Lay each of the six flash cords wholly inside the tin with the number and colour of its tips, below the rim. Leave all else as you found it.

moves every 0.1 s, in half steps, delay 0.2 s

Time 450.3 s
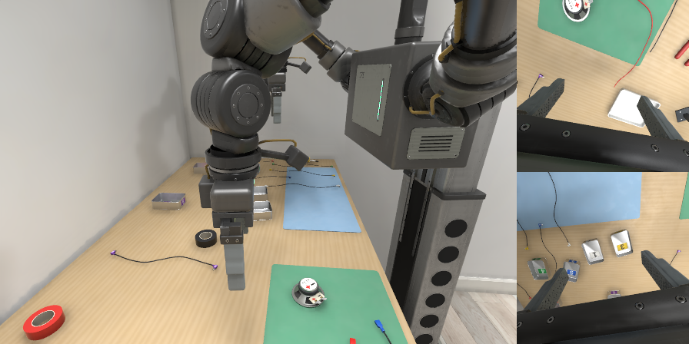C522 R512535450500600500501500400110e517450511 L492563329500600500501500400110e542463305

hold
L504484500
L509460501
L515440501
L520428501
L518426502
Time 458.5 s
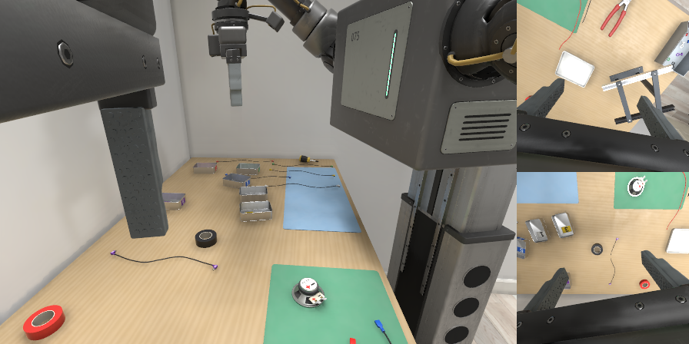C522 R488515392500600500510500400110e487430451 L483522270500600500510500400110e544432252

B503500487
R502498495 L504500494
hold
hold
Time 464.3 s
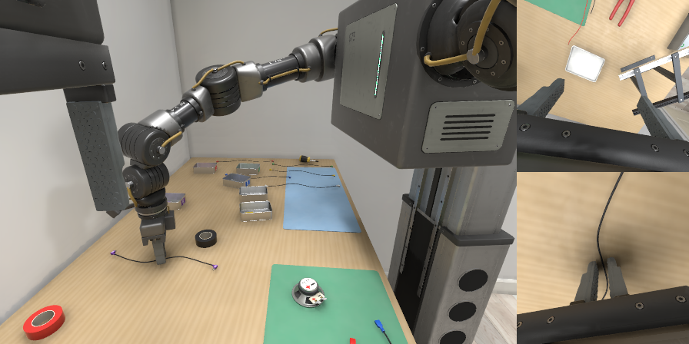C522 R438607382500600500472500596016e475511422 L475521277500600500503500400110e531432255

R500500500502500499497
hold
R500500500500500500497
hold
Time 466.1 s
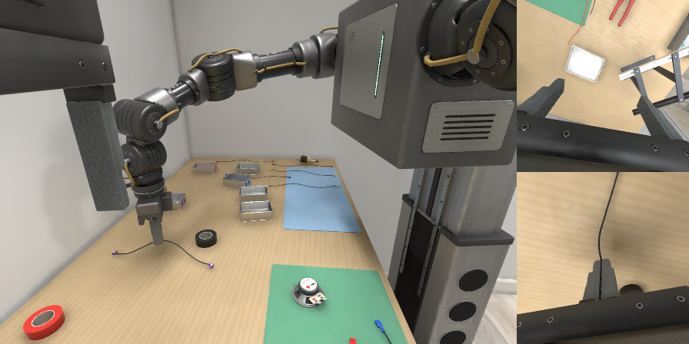C522 R438593384500600499474500597001e472501429 L475521277500600500503500400110e531432255

R499424515499548498500e495442521 Le500500500
R498436518499558498500e499444520
R494446524501568497500e501450519
R490452531500576500500e500456523
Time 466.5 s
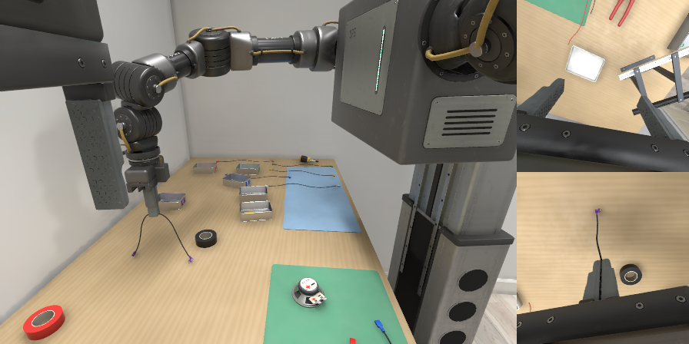C522 R437576387500600499501501600001e470486434 L475521277500600500503500400110e530432255

R491462544500586500500e499466537
R489474555499592498500e499474548
R486486565499598498500e499482549
R483492575499604498500e499492560
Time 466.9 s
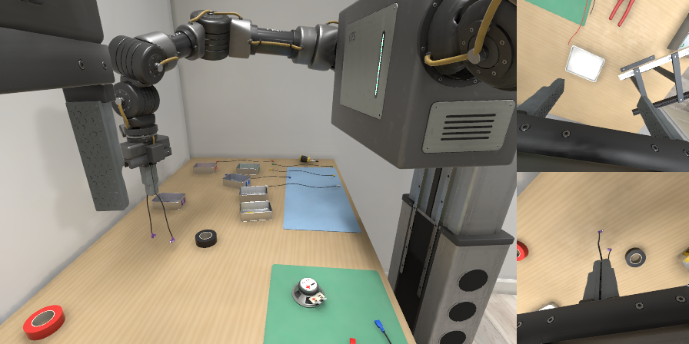C522 R435566393499600499555501583000e470477441 L475521276500600500503500400110e531432255

R481496582499610498500e500498562
R480500584501612497500e502504561
R482502584502610499500e504500556
R482500584502610499500e507500557
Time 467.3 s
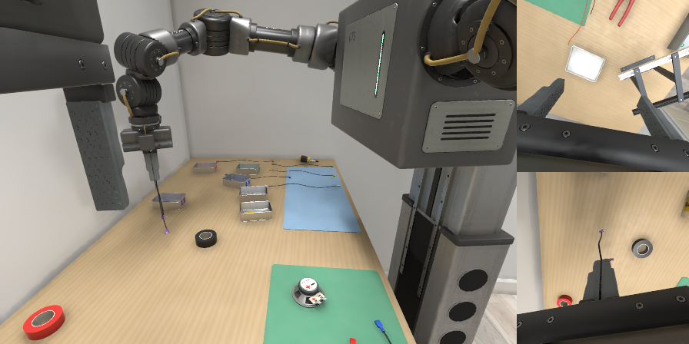C522 R431564409500600499598500521000e470474454 L475521277500600500503500400110e531432255

R480500584500610500500e508500555
R480500582500610500500e509502552
R480500584500612500500e509500548
R483500581499608498500e508508544
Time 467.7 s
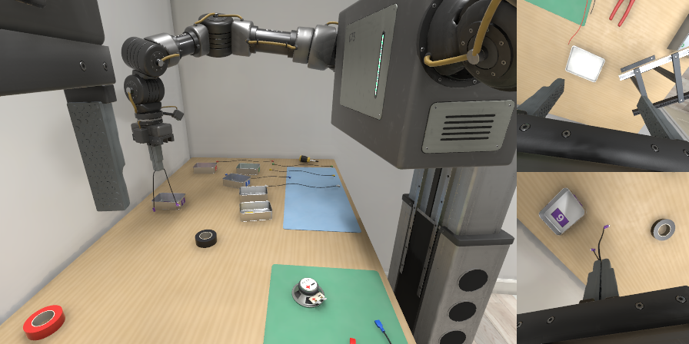C522 R427564427500600500581500442000e471475466 L475521277500600500503500400110e531432255

R484500572500598500500e507508536
R485500563500584500500e509500529
R487500552500568500500e506504521
R491498538500552500500e504506516
